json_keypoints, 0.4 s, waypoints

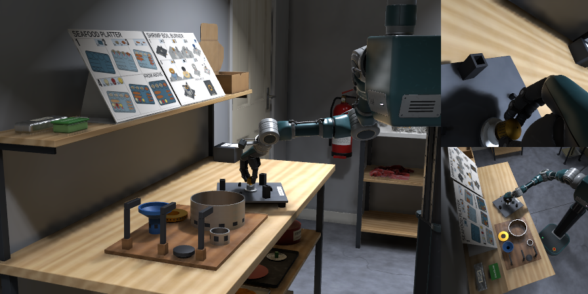R 360 -567 894, -8 -8 -99, 49 -87 4, 19, tips 16 30 124, 24 64 125, 6 64 125, -10 43 56, -22 42 51. Base. Camera 591 1384 1390, -6 -98 -19, -100 6 0
{"arm": {"points": [369.3, -556.8, 1013.4, 350.8, -550.0, 893.5, 369.8, -583.6, 894.9], "thumb": [16.0, 30.1, 124.2], "index": [23.6, 63.6, 124.9], "middle": [5.9, 64.0, 125.2], "ring": [-10.5, 43.1, 55.9], "little": [-21.7, 41.8, 51.3]}, "base": [0.0, 0.0, 0.000]}

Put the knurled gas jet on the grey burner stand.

{"arm": {"points": [374.4, -571.8, 1013.3, 364.3, -559.7, 893.8, 355.9, -581.9, 894.6], "thumb": [17.3, 42.0, 121.1], "index": [22.9, 57.7, 123.1], "middle": [6.0, 58.2, 122.6], "ring": [-10.7, 43.4, 55.3], "little": [-21.1, 41.7, 51.6]}, "base": [0.0, -0.1, 0.000]}
